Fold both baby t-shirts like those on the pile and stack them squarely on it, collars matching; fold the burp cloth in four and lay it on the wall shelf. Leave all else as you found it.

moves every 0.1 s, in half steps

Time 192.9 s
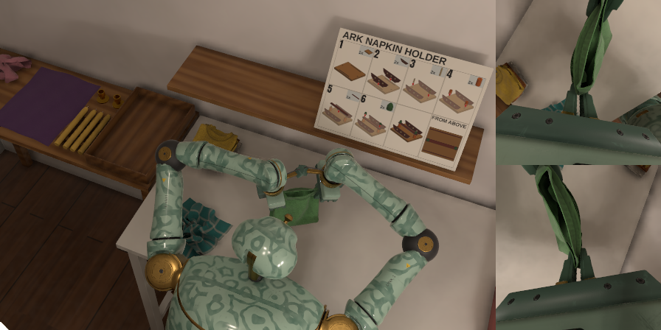C552 R547860508481595525490472596008e608833447 L517860503512595530518528406007e443820511

R507492489510532502500 L505494522510530500500
R504494491508534502500 L505494524510530500500
R504494491508534500500 L507492524509530498500e495540519
R502494490509532498500 L507494524509530498500
R502494492509532498500 L508496527509530498500
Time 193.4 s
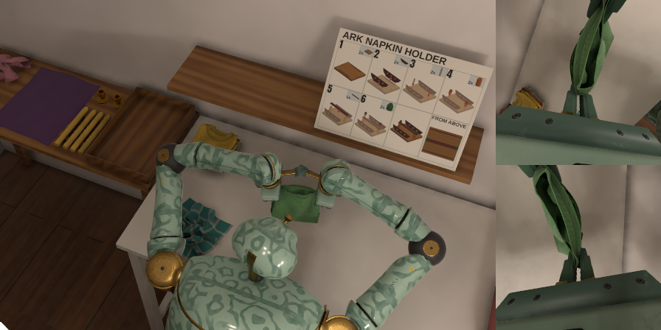C552 R548859505492592539523463590008e610827442 L519859511522592534489537408007e442829515

R501496494508532500500 L509496525509528498500
R499496496506526499500 L507498520509524498500
R499498496505518497500 L507498514507516498500
R499498496502510499500 L502498507502508499500
L500498500500502498495
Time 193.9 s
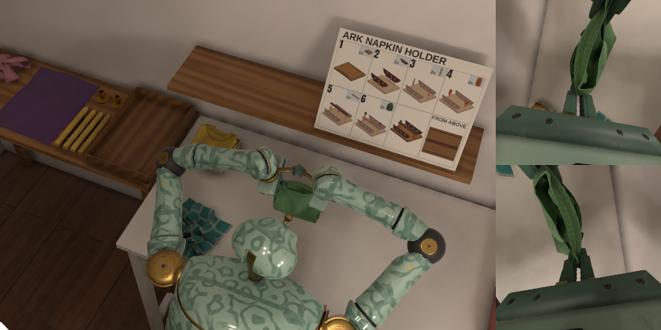C552 R548858504502589545541458581008e608822441 L521858516530589534473542413007e441836518

hold
hold
hold
hold
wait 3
B500504500
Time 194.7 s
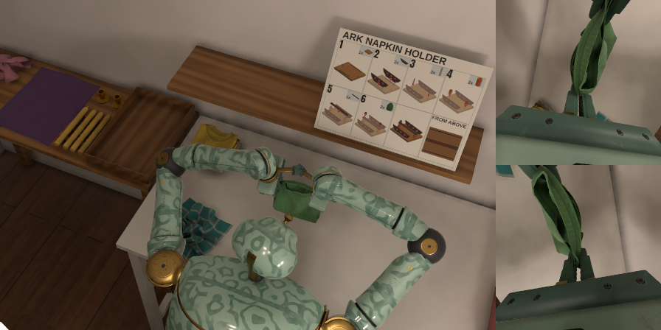C552 R548858504501589545541459581008e608822441 L521858516530589534473542413005e440837518

B500513500
L496500501500502500500 B500523501
B500532501
B500540501
L499498498 B500547501
